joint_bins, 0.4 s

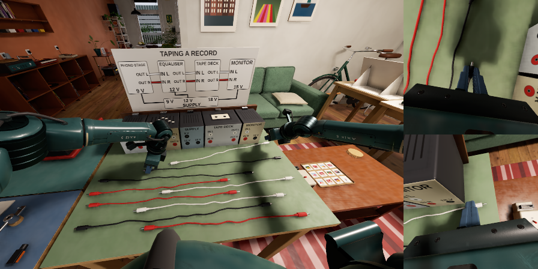R joints 103 76 -124 95 -111 31 -147, 548 -454 53, 65 1 -76, 1 -100 -1, 0. L joints 94 10 -118 76 -91 86 -30, 512 121 15, 4 41 -91, 100 -9 0, 11. Torso joints 339. Base. Camera 113 -19 480, 77 -17 -62, -22 -98 0

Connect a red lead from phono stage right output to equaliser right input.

118 116 127 111 135 116 125 0 133 134 129 133 129 130 125 0 128 128 128 128
